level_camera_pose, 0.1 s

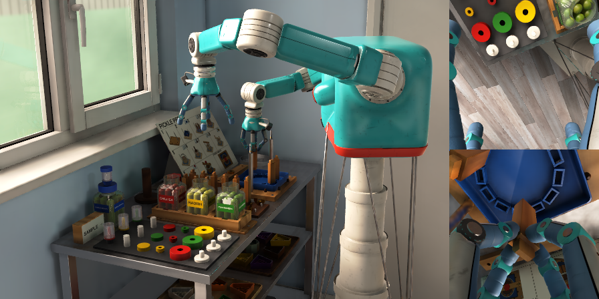R 101 579 2097, 2 100 8, -99 0 15, 17, tips 0 -15 122, 11 0 120, 0 16 122, -12 0 121. L -58 363 1611, 0 100 0, 5 0 100, 126, tips 0 73 123, 73 0 123, 0 -73 123, -73 0 123. Base. Camera 732, 0 27 96, 100 1 0
R525645774502600508401500515017t500500500i500500500m500500500r500500500 L485591653500600500505500600126t500500500i500500500m500500500r500500500 B500500500

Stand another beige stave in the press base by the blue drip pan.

R534648781503600508406500535002t500523484i472500478m500466473r530500476
